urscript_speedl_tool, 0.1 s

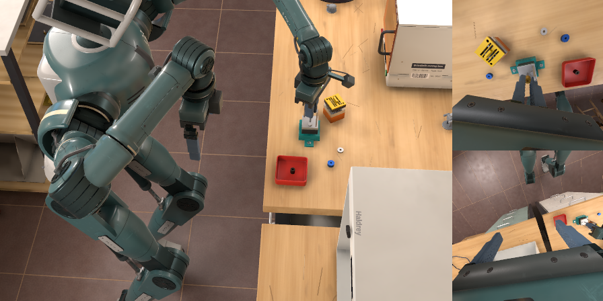R -95 1076 874, 0 100 0, 20 0 98, 110. L 160 1357 1161, 0 100 0, -50 0 -86, 11. Base. Camera 1448, -3 79 61, 100 4 0

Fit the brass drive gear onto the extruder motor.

speedl(in_tool([0.000, 0.000, 0.000, 0.00, 0.00, 0.00]), a=5) # right
rq_move(0) # right
speedl(in_tool([0.002, 0.000, 0.025, 0.00, 0.00, 0.00]), a=5) # left
rq_move(255) # left
set_base([0.000, 0.000, 0.00])
